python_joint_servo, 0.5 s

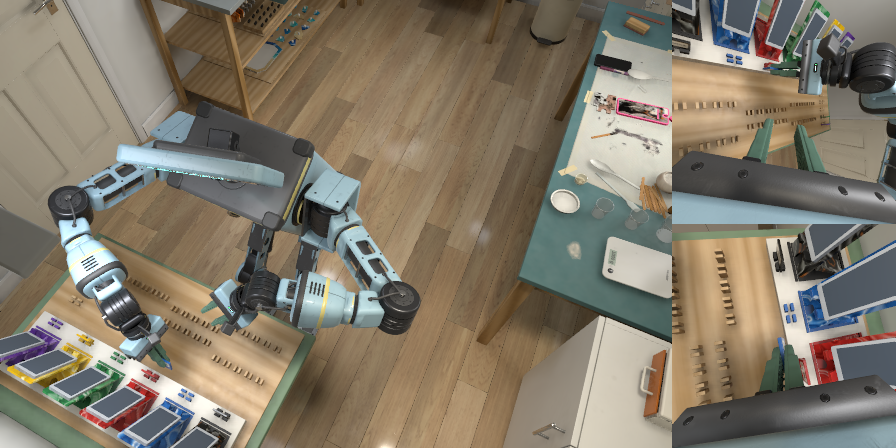R joints 131 20 -105 89 101 -53 -27, 577 13 119, 21 42 -88, 97 1 24, 4. L joints 133 59 -84 130 99 -54 65, 442 110 247, 33 -64 -69, -29 -77 57, 30. Torso joints 396. Base. Camera 689 594 1417, -46 -24 -86, -44 90 -1
right.servo_j([2.290, 0.352, -1.825, 1.545, 1.770, -0.921, -0.476])
right.gripper.move(0.004)
left.servo_j([2.323, 1.030, -1.473, 2.263, 1.735, -0.941, 1.128])
left.gripper.move(0.030)
torso.move(0.396)
base.move(0.000, 0.000, 0.000)

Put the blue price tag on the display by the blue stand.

right.servo_j([2.219, 0.123, -1.869, 1.326, 1.664, -0.815, -0.437])
right.gripper.move(0.000)
left.servo_j([2.328, 1.028, -1.470, 2.263, 1.738, -0.943, 1.130])
torso.move(0.395)
